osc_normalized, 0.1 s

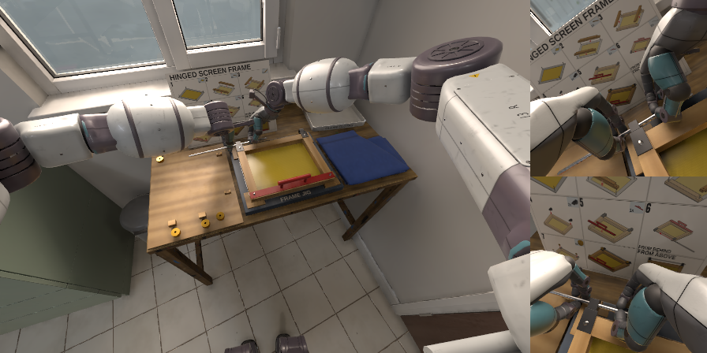R 809 -33 43, -49 38 -79, 87 14 -47, 0, tips 24 45 133, 28 66 136, 9 56 79. L 795 61 54, 0 -1 -100, -98 -18 0, 5, tips 21 -45 153, 34 -69 155, 9 -70 154. Base. Head -8 54. Camera 185 -10 641, 59 -8 -80, -13 -99 0

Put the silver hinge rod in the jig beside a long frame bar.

[0.000, 0.000, 0.000, 0.000, 0.000, 0.000, 0.99, 0.000, 0.000, 0.000, 0.000, 0.000, 0.000, 0.000, 0.000, 0.000, 0.000, 0.000, 0.000, 0.000, 0.000, 0.000, 0.91, 0.000, 0.000, 0.000, 0.000, 0.000, 0.000, 0.000, 0.000, 0.000, 0.000, 0.000, 0.000, 0.000, 0.000]
